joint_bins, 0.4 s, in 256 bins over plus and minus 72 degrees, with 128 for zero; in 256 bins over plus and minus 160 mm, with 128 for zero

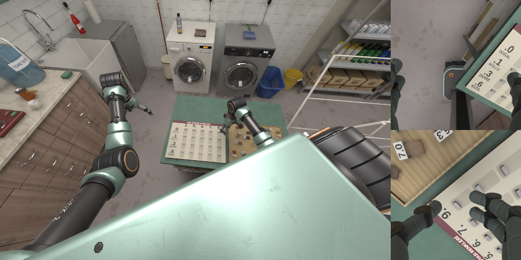R joints 0 26 94 27 -94 -112, 418 -385 103, -1 1 -100, -40 92 1, 34, tips 0 -27 146, 12 25 147, -12 25 147. L joints 44 -17 60 -12 -105 99, 614 91 252, 0 0 -100, 0 -100 0, 126, tips 0 75 145, 12 -74 147, -12 -74 147. Torso joints 945. Base. Head -24 60. Camera 115 -29 829, 45 -20 -87, -41 -91 0

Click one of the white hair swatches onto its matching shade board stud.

108 141 128 140 149 107 70 128 128 128 128 128 128 128 128 128 128 128 128 128 128 128 255 128 128 128 128 128 128 128 128 128 128 128 128 128 128 128
